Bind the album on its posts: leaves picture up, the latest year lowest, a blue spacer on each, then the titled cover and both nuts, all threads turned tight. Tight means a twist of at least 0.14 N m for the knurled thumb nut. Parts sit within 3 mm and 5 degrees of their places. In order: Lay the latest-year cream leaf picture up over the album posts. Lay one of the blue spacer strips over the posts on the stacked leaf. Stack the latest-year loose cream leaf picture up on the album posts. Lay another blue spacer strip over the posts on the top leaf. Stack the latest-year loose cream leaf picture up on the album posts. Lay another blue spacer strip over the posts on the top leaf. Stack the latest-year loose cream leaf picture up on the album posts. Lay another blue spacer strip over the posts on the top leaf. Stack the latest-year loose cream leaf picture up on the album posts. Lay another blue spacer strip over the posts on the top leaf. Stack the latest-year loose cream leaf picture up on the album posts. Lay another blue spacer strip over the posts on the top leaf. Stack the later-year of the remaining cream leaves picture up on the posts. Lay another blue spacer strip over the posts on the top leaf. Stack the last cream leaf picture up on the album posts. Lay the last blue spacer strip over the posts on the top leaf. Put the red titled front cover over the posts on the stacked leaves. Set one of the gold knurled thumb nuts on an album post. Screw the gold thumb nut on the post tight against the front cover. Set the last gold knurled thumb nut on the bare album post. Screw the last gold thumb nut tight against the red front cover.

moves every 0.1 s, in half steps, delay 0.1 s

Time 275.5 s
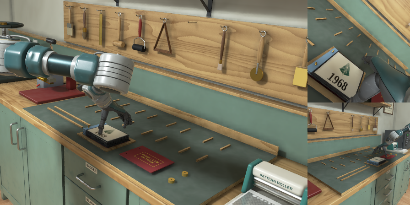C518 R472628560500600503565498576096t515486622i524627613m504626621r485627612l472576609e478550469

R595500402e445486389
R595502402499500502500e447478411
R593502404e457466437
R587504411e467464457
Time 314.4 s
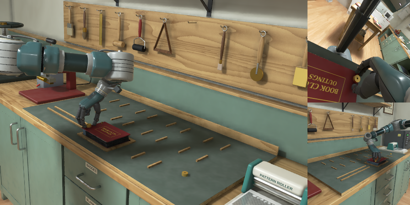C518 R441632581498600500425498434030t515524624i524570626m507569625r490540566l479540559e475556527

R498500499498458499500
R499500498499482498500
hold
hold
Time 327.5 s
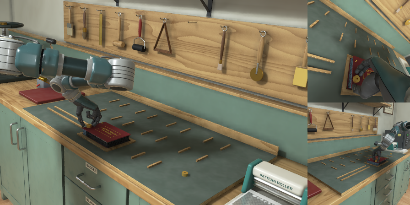C518 R441632580502600501584498555030t515525624i524570625m507570626r490541562l478541555e480560510

R499498496502404499500r500500502
R499498498502404499500r500500502l501499503
R499500498500406500500
R500500500499410502500r500499501e501474446
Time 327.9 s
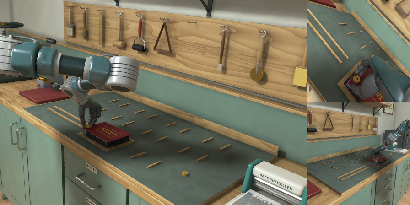C518 R442632579502600502531498595031t515524624i524570625m507570626r490541565l479539559e482555492

R502500501501422502500r500499501
R503498503502434501500
R502500499501440502500
R501498502500442500500
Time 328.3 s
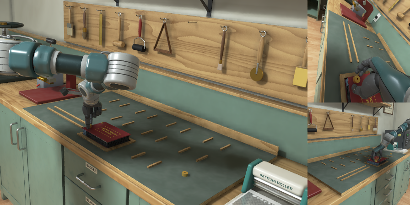C518 R442632580500600502478498598031t515524624i524570625m507570626r490540566l479539560e482552488

R501500502502444499500
R500500500502444499500
R500500500499442498500
R498498501499432498500
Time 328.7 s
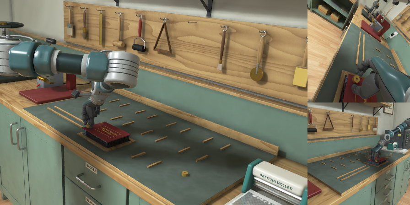C518 R443632580499600502442498582031t515524624i524570625m507570626r490540566l479539560e482551491

R496498501500424500500
R496498501500414500500
R496500501498408501500
R497500503498404501500
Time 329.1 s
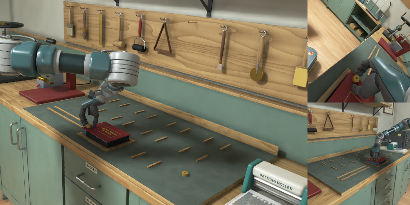C518 R443632580499600501408499540031t515524624i524570625m507570626r490540566l479539560e482554502

R497500503500404500500
R496498501500404500500
R498498499499404498500e477504586
R498498499499404498500
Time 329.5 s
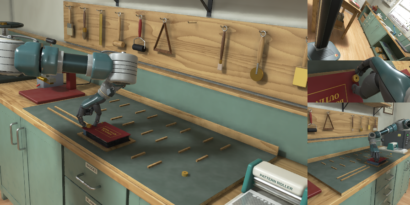C518 R442632581498600500402498482031t515524624i524570625m507570626r490540566l479539560e479556515

R496498501499406498500
R496500499498426499500
R498500499498452499500
R499500498499476498500
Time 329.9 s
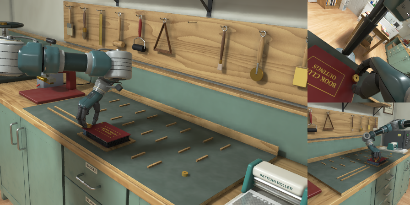C518 R441632581498600499431498428031t515524624i524570625m507570626r490540566l479539560e474557529

hold
hold
R499500496499504498500t500501501i500498500m500498500
R499502496499508498500t500506501i500492500m500492500
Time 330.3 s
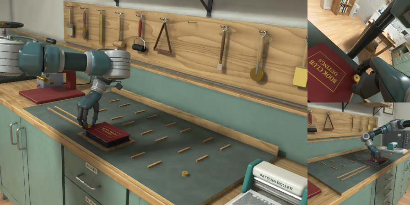C518 R442632581499600499439498421031t515524624i524570625m507570626r490540566l479539560e473557531

R499502496500512500500t500508500i500492500m500492500
R499500498502518499500t500506499i500497500m500496499r500500499l500500499e504496493
R499500498502528499500t501509497i499496498m499496498r500500497l500500498
R499500498500542500500t501512496i499494498m499495497l501500497
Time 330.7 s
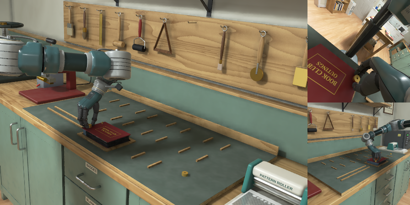C518 R442632581499600499433498426018t515530625i524564626m507564626r490540566l479539560e474557530

R499500498501570502500i499494498r500500497
R499498498502596499500t501510497i499493498m500494498r500500497l501501497e528496423
R499498496502610499500t501505499i499495499m500497499r500500497
R497498497502614499500t501507498i499494499m500496499r500500497l500500498
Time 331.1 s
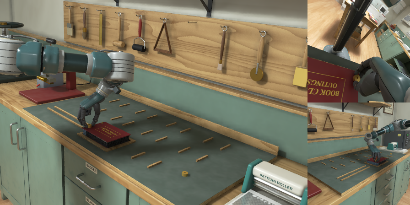C518 R442632581499600499407498464014t515534623i524563625m506562624r490540562l479539556e478556520

R497498497502614501500t502509497i499494498r500500497l500500498
R497498497502612501500t502511497i499494498m500495498l500500498e513482402
R497498497502598501500r500501498l500501498
R497498497502584499500i499493498m500494498l500501498
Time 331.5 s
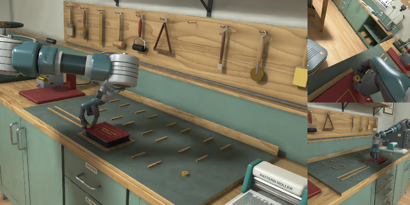C518 R443632580499600501413498549014t515534623i524563625m506562625r490540558l479540553e482553496

R495496497502574499500t502507498i499494499m500496499r500501499
R495496497502566499500t502506498i499495499r499501499l500501499
R493496498502560501500
R493496498501558502500t502509497i499494498r500501499
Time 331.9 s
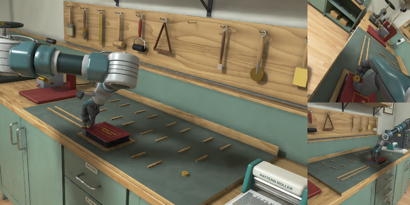C518 R443632580500600502443499582014t515533624i524563625m506562625r490541557l478541551e482552490

R493496496501558502500t502511497m500495498r500502499
R493496498500560500500t502512497i498494498
R493496498500562500500m500494498
R493496498500564500500
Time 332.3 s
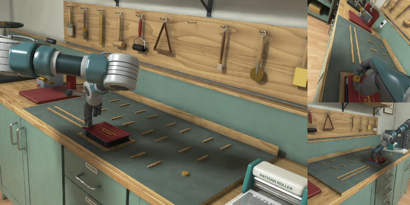C518 R442633580500600502480498598014t514533624i524562625m506562625r490543556l478541551e482553487

R494496500500574500500t504512496
R494496500500594500500
R494496500500608500500e494526589
R494498502499614498500
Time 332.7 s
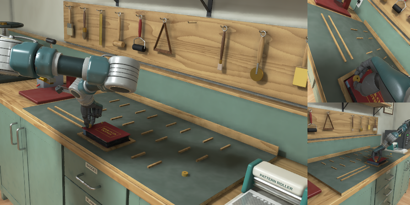C518 R442633579500600502532498595014t514534624i523563625m506563626r490543556l478541551e482556493

R494498502499614498500
R496498501499616498500
R498496501498616499500e463540604
R498498501498616499500
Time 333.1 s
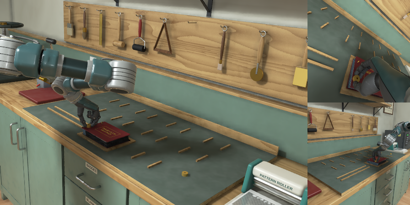C518 R441633580501600502590498544014t515534624i523563625m506562625r490543556l478541551e478564515

R498496501498600499500e466530568
R498496499498570499500e477512544
R498496499498538499500
hold
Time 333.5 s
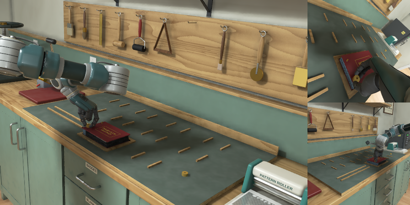C518 R441632580502600501597498476014t516533624i523563625m506562625r490543556l478541551e471570530

hold
R498496499t501509498m500496498
R498494499500498500500t500503499i500498499m500498499
R498494499500492500500t500499500i500501500m500501500e505488496
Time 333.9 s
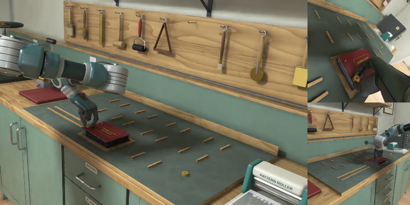C518 R441632580502600500596498473015t516533624i523563625m506562625r490543556l478541551e471570530

R498496499500486500500i500501500m500501500
R498498499500476500500t500499500i500502500m500502500
R499500496500464500500t500498500i500502500m500503500
R499498496500440500500t500495500i500505500m500506500r500499501l500500501
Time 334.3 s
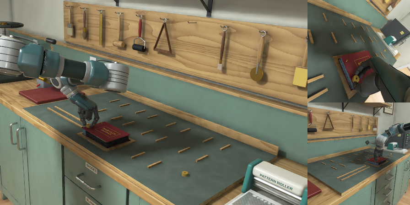C518 R441632580502600500599498485018t516532624i524565625m506564625r490543556l478541551e472568529

R499498496500418500500t500494500m500506500r500498504
R497498497500406500500t500495500r500499503l501498505e532462430
R498498494499404498500r500499506l500499503
R497498497499404498500r500499505l501498504
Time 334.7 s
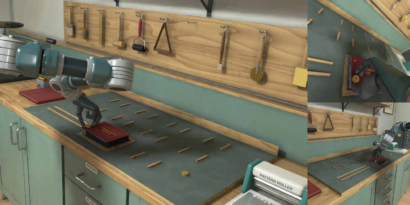C518 R441632580502600501588498548030t515525624i524570625m507570625r490541560l478540555e479561515

R499498496500406500500t500499501r500500504l501498503
R499498498501406502500r500500502l501499503
R499498498501404502500r500500502
R499500498500406500500
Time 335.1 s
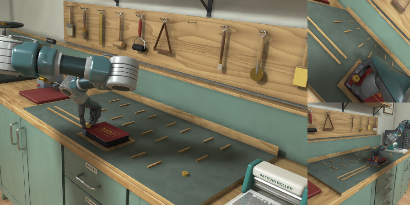C518 R442632580501600501547498588031t515524625i524570625m507570625r490541565l479538558e481557501

R499500498500408500500l500500501
R500500500502420501500e502478462
R502498501502434501500
R503498503501442502500
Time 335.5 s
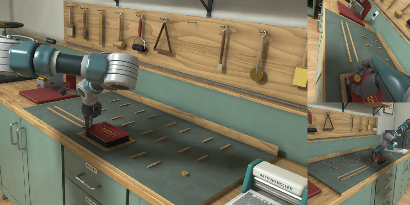C518 R442632580501600502483498599031t515524625i524570625m507570625r490541566l479538559e482552488

R501500502500444500500
R501498502502444499500
R500500500500444500500
R500500500499440498500
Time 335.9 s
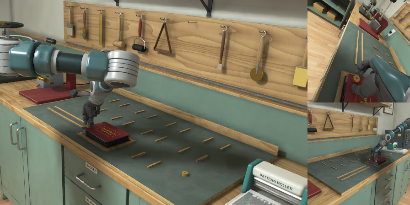C518 R443632580499600502447498585031t515524625i524570625m507570625r490541566l479538559e482551490

R498500501499432498500
R496500499500424500500e498518542
R496498501498416501500
R496500501498408501500
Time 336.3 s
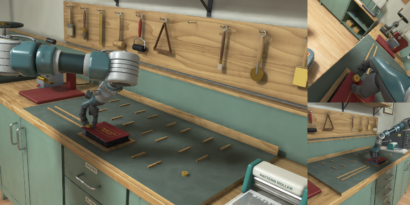C518 R443632580499600501412499547031t515524625i524570625m507570625r490541566l479538559e482553498

R497498503500404500500
R496500501500404500500e485512585
R498498501499404498500
R498498501499404498500
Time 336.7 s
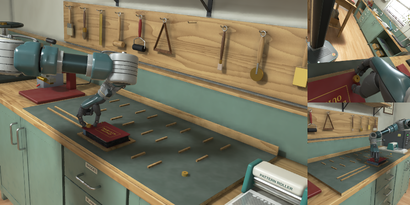C518 R442632581498600500400498491031t515524625i524570625m507570625r490541566l479539559e480555510

R498498499498404499500e472502585
R498500499498406499500
R498498501499424498500
R498498499499450498500
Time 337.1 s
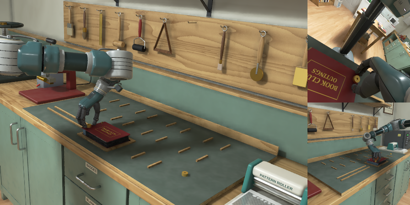C518 R441632581498600499431498428031t515524625i524570625m507570625r490541566l479539559e474556529

R498498499499476498500
hold
R498500499
hold
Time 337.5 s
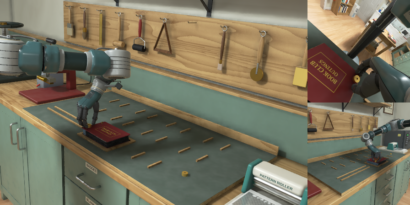C518 R442632581499600499439498421031t515524625i524570625m507570625r490541566l479539559e473556531

Rt500503500i500498500m500498500
R498500499500502500500t500506500i500493500m500492500
R498502501500506500500t500506500i500489500m500489500
R498502501500512500500t500506500i500495500m500494500
R498500501502518499500t500506500i500498500m500500499
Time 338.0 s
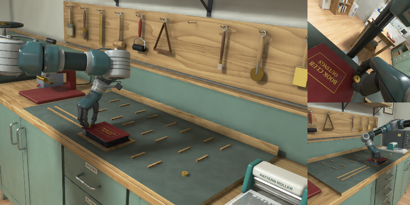C518 R441632581499600498437498423018t515530625i524562626m507563626r490541566l479539559e473557531

R500500500502528499500t500504498i500498499m500497498l500501500
R500500500502538499500t501507497i499495498m499494497r500500498l500501498e512494476
R499500498500564500500t501508497i499494498m499492498r500500497l501500497
R499498498502590499500r500500497l501501497
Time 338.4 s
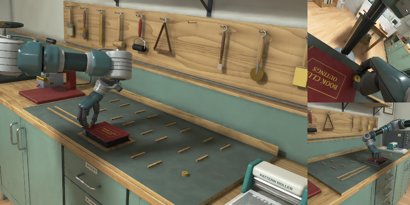C518 R442632581499600499417499444014t515533624i524562625m506562625r490541564l479539557e476556525

R499498496502608501500t501510497i499493498m500494498r500500497l501501498
R499498496502614501500t501511497r500500497l500500498e527490399
R499498496502616499500i498493498m500494497r500500497l500500498
R499498496502614499500i498494498r500500497l500500498
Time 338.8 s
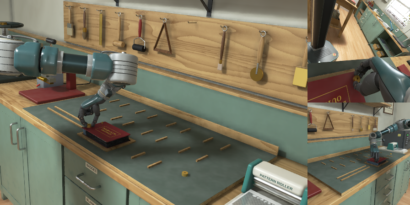C518 R442632581498600500400498508013t515534624i524561625m506562625r490541561l479540555e480556511

R497498497502600501500r500501497l500501498
R497498497502584501500l500501498
R497496497502574499500
R496496495502568499500t502509497m500494498r499501498l500501499
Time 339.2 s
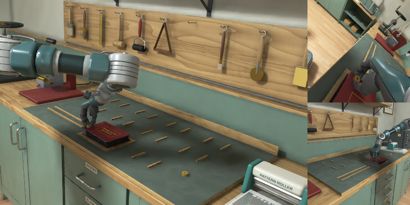C518 R442633581499600501427499568013t514534624i524561625m506562625r490541558l478541552e482553495

R494496495502562499500t503511497i499493498m500493498l500501499
R493496496502558501500r500501499
R493496498501558502500t502507498i499495499m500496498r500501499
R493496498501560502500m500496498
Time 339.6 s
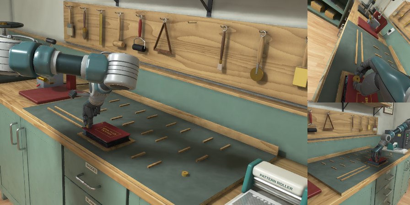C518 R442633580500600502462498593013t515533624i524561625m506562625r490542556l478542551e482552488

R493496498500564500500t502510497i499495498m500495498
R493496498500566500500t503511497i499494498m500494498
R494496500500572500500t503512496m500493497
R494496500500588500500i498494498e499518554
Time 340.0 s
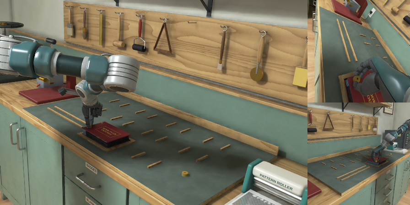C518 R442633580500600502506498600013t514533624i524561625m506562626r490543556l478542551e482554488

R494496500500606500500
R494496500499614498500t504511497
R494496500499616498500e479540616
R494498502499614498500
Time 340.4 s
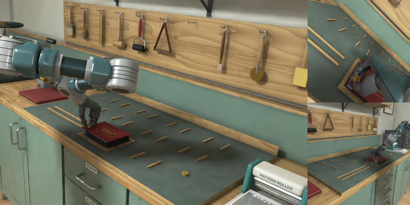C518 R442633580501600502577498564013t515534624i524561625m506562626r490543556l478542551e480561508

R496498501499614498500e464538606
R496498499498616499500
R496496499498606499500e465532573
R496498499498576499500e475518549
